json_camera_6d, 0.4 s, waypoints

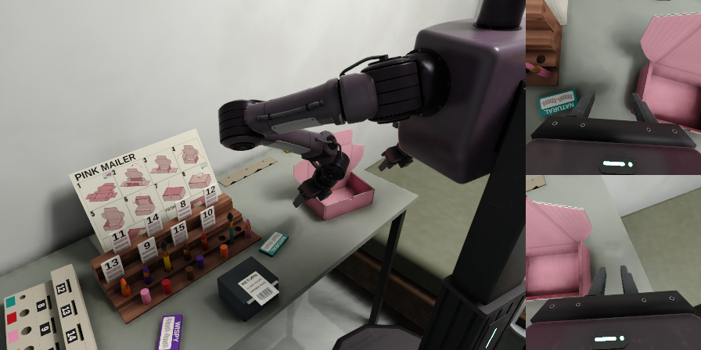R 438 -31 1325, -22 43 87, 90 -25 35, 26. L 137 77 1193, -30 49 82, 80 -34 50, 66. Base. Camera 1606, -1 -84 -55
{"right": {"position": [0.438, -0.031, 1.325], "rotation": [-0.368, -0.868, 0.335, 0.903, -0.247, 0.352], "gripper": 0.026}, "left": {"position": [0.137, 0.077, 1.193], "rotation": [-0.522, -0.801, 0.294, 0.799, -0.339, 0.496], "gripper": 0.066}, "base": [0.000, 0.000, 0.000]}

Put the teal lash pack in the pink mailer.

{"right": {"position": [0.484, -0.043, 1.337], "rotation": [-0.371, -0.859, 0.353, 0.903, -0.245, 0.353], "gripper": 0.026}, "left": {"position": [0.076, 0.131, 1.142], "rotation": [-0.684, -0.699, 0.209, 0.630, -0.420, 0.653], "gripper": 0.110}, "base": [0.000, 0.000, 0.000]}
